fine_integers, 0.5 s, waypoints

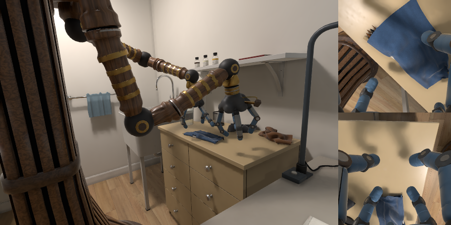R 625 -288 249, 20 0 -98, -69 71 -14, 80, tips 0 -50 179, 49 0 179, 0 49 178, -49 0 178. L 622 30 229, 0 0 -100, 99 12 0, 121, tips 0 76 179, 146 0 158, 0 -65 179, -146 0 158. Base. Camera 0 -781 494, 48 86 -18, 86 -50 -7
62505,-28772,24932,-11296,27284,-1184,7969,0,-4996,17872,4930,-47,17867,8,4933,17846,-4938,-9,17841,62227,2990,22870,-20875,-23437,-3,12106,0,7558,17876,14585,8,15776,7,-6508,17875,-14571,-28,15778,0,0,0

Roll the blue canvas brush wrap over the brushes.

62522,-28777,24917,-11295,27283,-1183,7986,0,-5006,17870,4894,-47,17844,12,4903,17812,-4949,-9,17835,62225,2990,22870,-20874,-23436,-4,8050,0,5483,17879,14618,9,15744,7,-4235,17880,-14605,-32,15747,18,-11,-1
